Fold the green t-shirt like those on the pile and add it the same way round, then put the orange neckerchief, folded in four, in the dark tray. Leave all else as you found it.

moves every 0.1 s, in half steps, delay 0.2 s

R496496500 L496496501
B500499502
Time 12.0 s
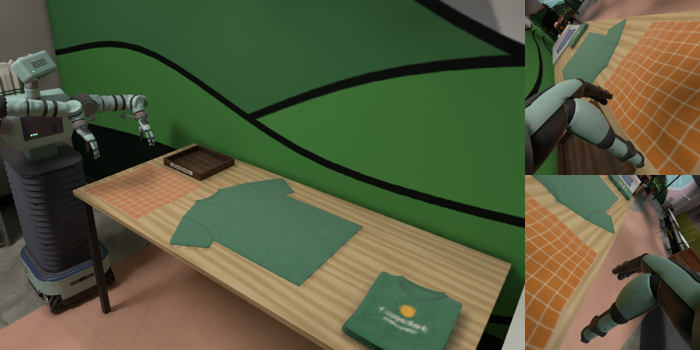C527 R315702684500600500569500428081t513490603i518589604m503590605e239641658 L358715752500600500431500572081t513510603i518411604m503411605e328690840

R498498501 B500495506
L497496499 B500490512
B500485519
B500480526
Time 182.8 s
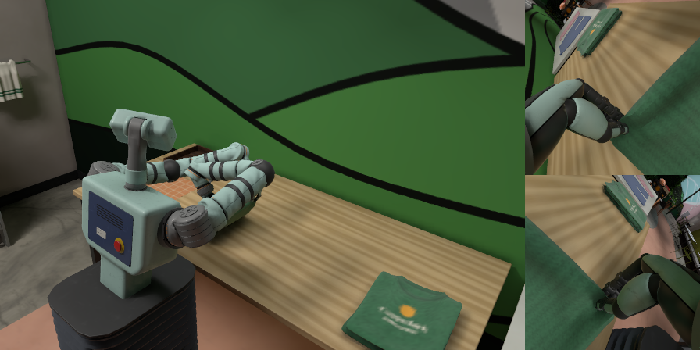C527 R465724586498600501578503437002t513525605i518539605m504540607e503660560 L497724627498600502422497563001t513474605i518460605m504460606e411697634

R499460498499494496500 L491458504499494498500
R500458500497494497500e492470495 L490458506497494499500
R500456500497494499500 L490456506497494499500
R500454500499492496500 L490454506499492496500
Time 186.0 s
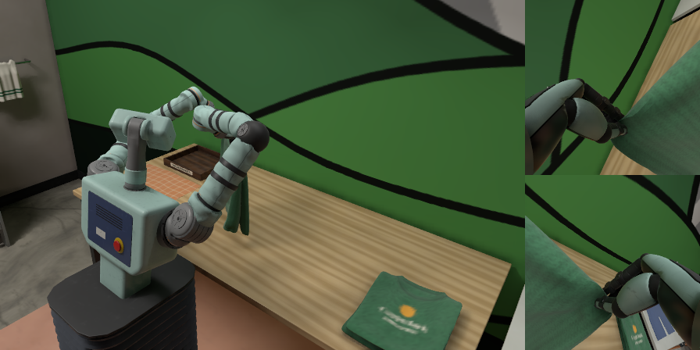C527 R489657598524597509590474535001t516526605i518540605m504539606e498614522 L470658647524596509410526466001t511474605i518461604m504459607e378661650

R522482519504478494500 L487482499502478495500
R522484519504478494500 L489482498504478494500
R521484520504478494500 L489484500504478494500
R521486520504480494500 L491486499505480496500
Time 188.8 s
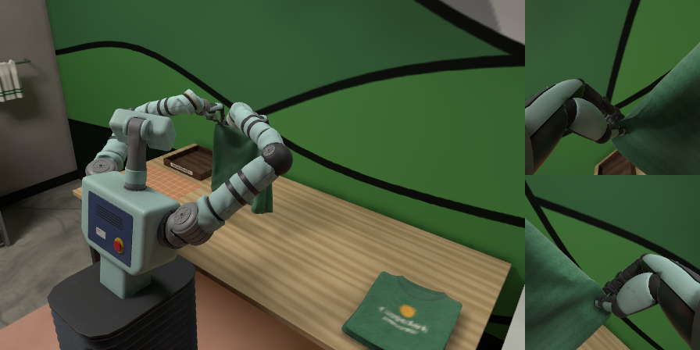C527 R506649618525591534554458573001t517526605i518541605m504538606e512627517 L464649649525591534446542427000t510473605i518462604m504459607e378647646

hold
hold
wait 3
R497490497 L497490497
R496474495501498497500e496484500 L495476493e490470491
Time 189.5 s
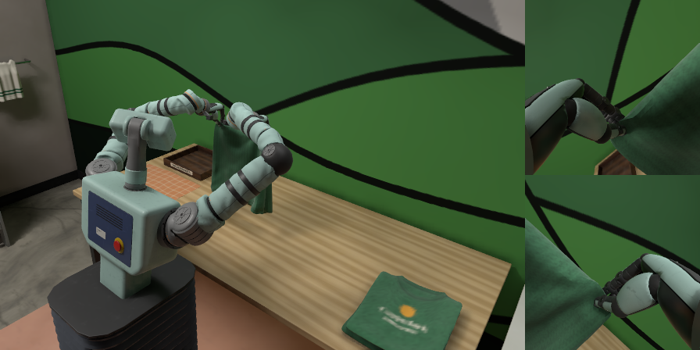C527 R506649618525591534554458573001t517526605i518541605m504538606e512627517 L465649649525591534446542427000t510473605i518462604m504459607e378647646

R495462493e494470496 L495462493e483446483
R495458493e496464500 L495456493e485446484
R499472498e498476505 L497472497e492464490
R503492503 L501492504e496482495
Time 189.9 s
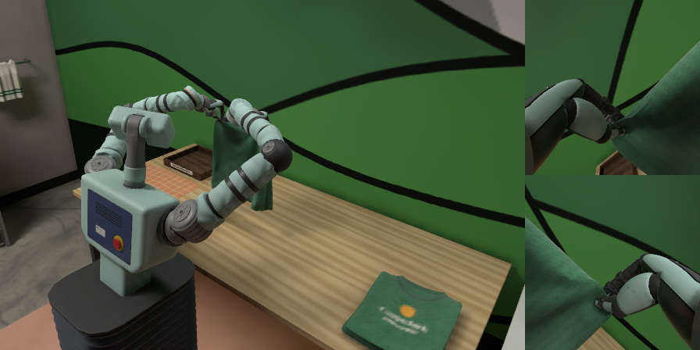C527 R506643617526590534553457573001t517526605i518541605m504538606e511621516 L464643648525591534447542427000t510473605i518462604m504459607e375637643

R504504505499500503500 Le500500500
hold
hold
hold
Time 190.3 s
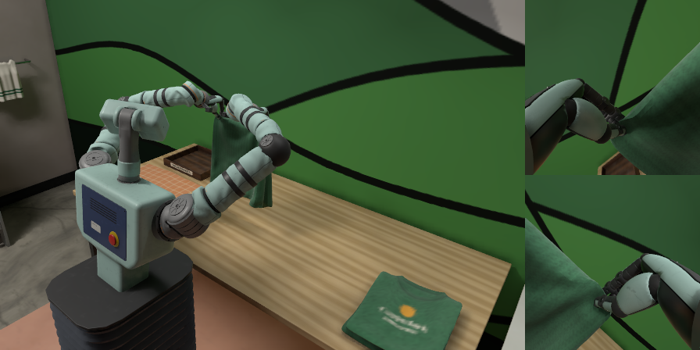C527 R506641617525591534553458573001t517526605i518541605m504538606e511620516 L464642648525591534446542427000t510473605i518462604m504459607e374635642

hold
hold
hold
B500499500
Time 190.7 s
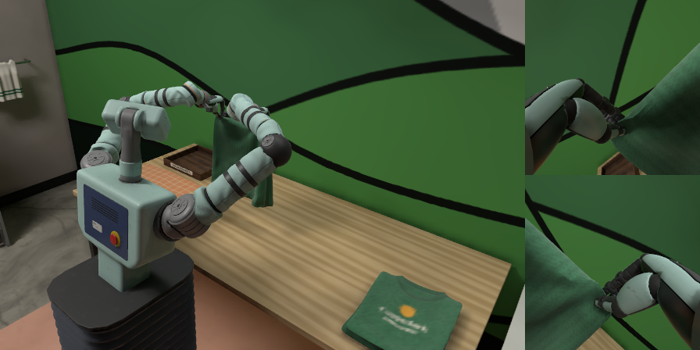C527 R506641618525591534553458573001t517526605i518541605m504538606e511620516 L464641649525591534446542427000t510473605i518462604m504459607e374634642

B499495500
B499489500
B498483500
B497478500
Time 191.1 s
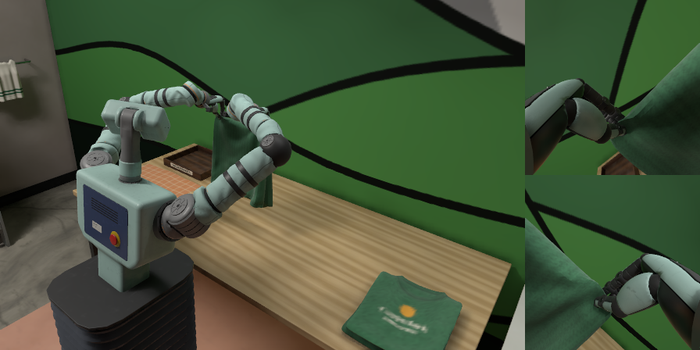C527 R507641617525591534553458573001t517526605i518541605m504538606e513620514 L465642648525591534447542427000t510473605i518462604m504459607e376635640

B497472500
B496467500
B495462500
B495457500
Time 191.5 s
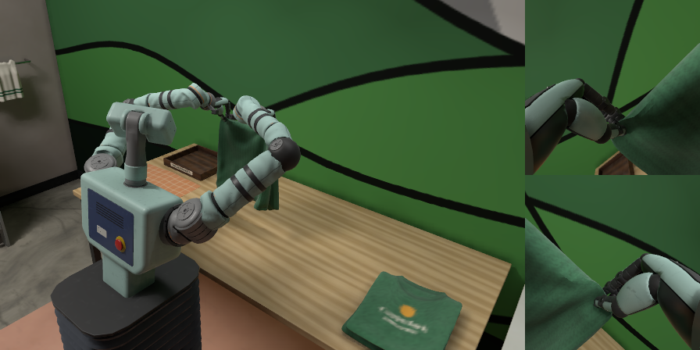C527 R514641609525591534553458573001t517526605i518541605m504538606e521620505 L473641640525591534446542427000t510473605i518462604m504459607e384634631

B494452500
B493447500
B493444500
B493441500
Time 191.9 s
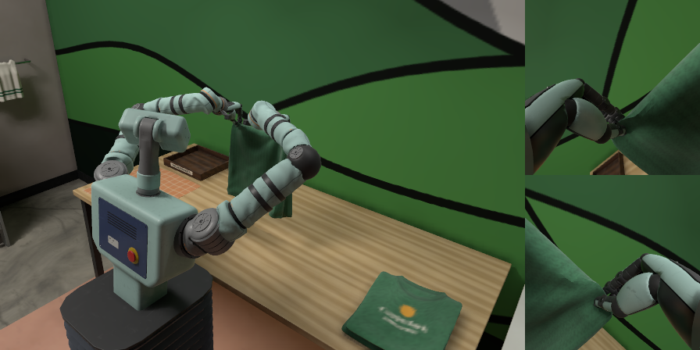C527 R526641597525591534553458573001t517526605i518541605m504538606e532620495 L484642628525591534447542427000t510473605i518462604m504459607e395634621

B493438499
B492435500
B492432500
B492431500
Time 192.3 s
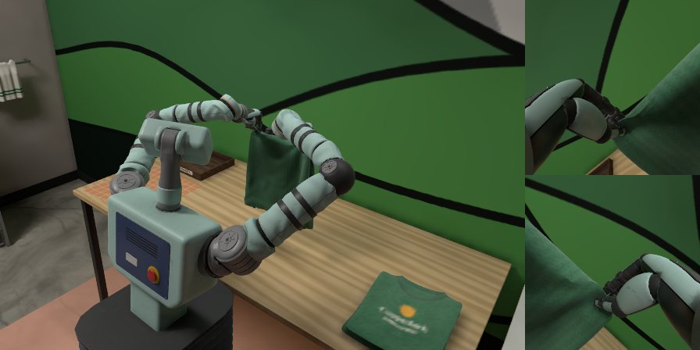C527 R545641577525591534553458573001t517526605i518541605m504538606e550620475 L503641608525591534446542427000t510473605i518462604m504459607e413634601

B491430500
B491429500
R499496496 B491429500
B491429500
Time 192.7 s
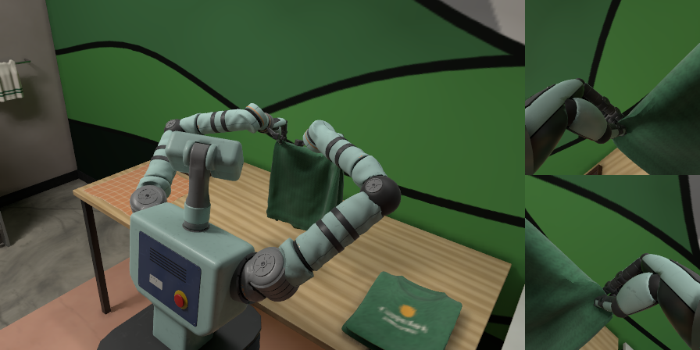C527 R567641554525591534553458573001t517526605i518541605m504538606e571620453 L525641585525591534446542427000t510473605i518462604m504459607e434634579

B492430500
B492431500
B492432500
B492435500
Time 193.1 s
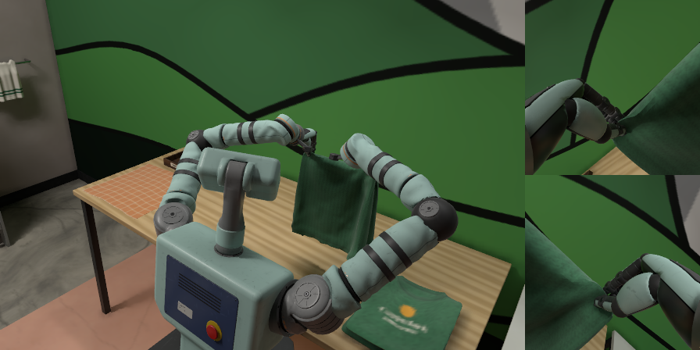C527 R589641531525591534553458573001t517526605i518541605m504538606e594620430 L547641562525591534446542427000t510473605i518462604m504459607e457634556

B492438500
B493441500
B493445500
B493448499
